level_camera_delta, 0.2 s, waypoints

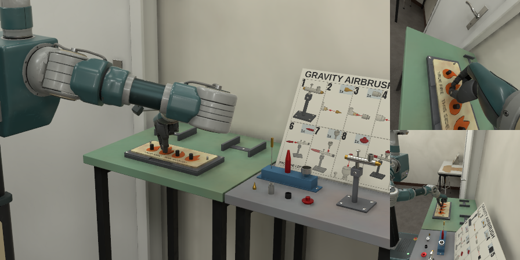R -95 643 1820, 4 99 11, -31 -10 95, 1, tips 15 34 124, 16 56 126, 7 45 62, -10 43 56, -22 42 51. Base. Camera 683, 0 31 95, 100 0 0

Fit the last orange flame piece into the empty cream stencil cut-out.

R501502503491500507499t501512496i503487495m500499500r500500500l501499501 B500500500
